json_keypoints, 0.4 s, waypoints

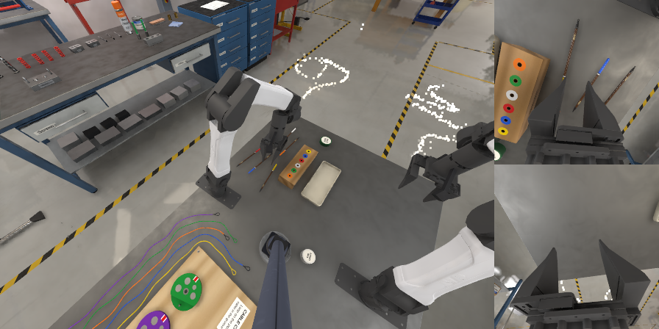R 398 -295 115, -3 4 -100, 4 100 4, 75. L 259 187 67, -30 -11 -95, -14 99 -7, 36. Camera -103 40 632, 45 31 -84, 57 -82 0
{"right": {"points": [401.1, -300.0, 234.7, 395.8, -342.6, 113.0, 399.3, -247.8, 116.7]}, "left": {"points": [295.6, 199.3, 180.9, 255.5, 214.3, 65.4, 263.4, 158.9, 69.0]}}

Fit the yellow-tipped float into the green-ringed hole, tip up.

{"left": {"points": [260.9, 169.6, 161.7, 210.7, 182.9, 49.9, 219.9, 127.8, 53.3]}}
